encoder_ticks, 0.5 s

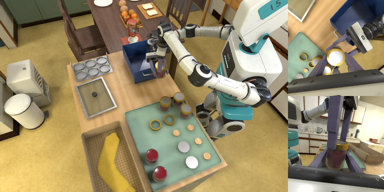R joints 68 30 -74 60 -22 78 -95, 506 -11 182, -29 95 -8, 96 29 0, 71. L joints 108 -1 -89 57 -75 100 49, 512 -26 234, 0 0 -100, -18 -98 0, 73. Torso joints 387. Base. Camera 553 795 1068, 4 -57 -82, -100 -8 0
2822,2393,1200,2732,1796,2939,967,71,3274,2042,1031,2702,1194,3184,2602,73,387,0,0,2048

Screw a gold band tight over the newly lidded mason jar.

2821,2393,1201,2733,1796,2940,966,61,3254,2037,1070,2697,1156,3207,1912,67,387,0,0,2048
